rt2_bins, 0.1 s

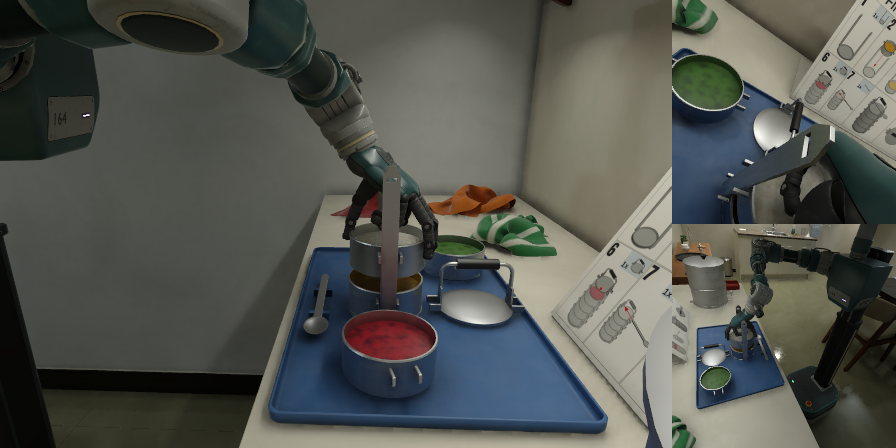R 557 -61 113, -13 6 -99, 94 -32 -14, 64, tips 9 -6 123, 19 31 85, 3 115 124, -14 113 119, -18 33 81. Camera 432 -657 325, 9 95 -30, 100 -9 -1

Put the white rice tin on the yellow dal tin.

0 128 128 124 128 128 128 124 128 128 128 128 128 128 128 128 128 128 128 128 128 128 128
